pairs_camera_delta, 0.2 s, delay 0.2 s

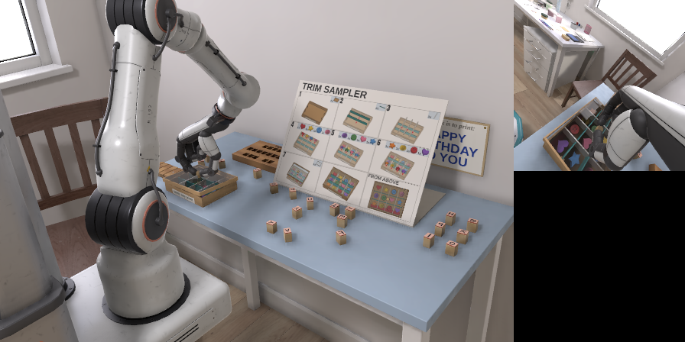R -165 13 1346, 2 92 40, -88 -17 44, 2, tips 25 48 154, 26 79 157, 9 64 89, -14 61 79, -31 59 72. Base. Camera 623, -8 -90 -43

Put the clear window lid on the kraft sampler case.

position x=+1 y=+3 z=-2 rotation rx=+1.4 ry=+0.1 rz=-0.3 grip=-2 thumb thumb_x=+1 thumb_y=+6 thumb_z=-2 index index_x=+1 index_y=-6 index_z=-3 middle middle_x=+0 middle_y=+0 middle_z=+1 ring ring_x=+0 ring_y=+0 ring_z=+0 little little_x=+1 little_y=+0 little_z=+0 | base forward=+0 left=+0 turn_left=+0.0
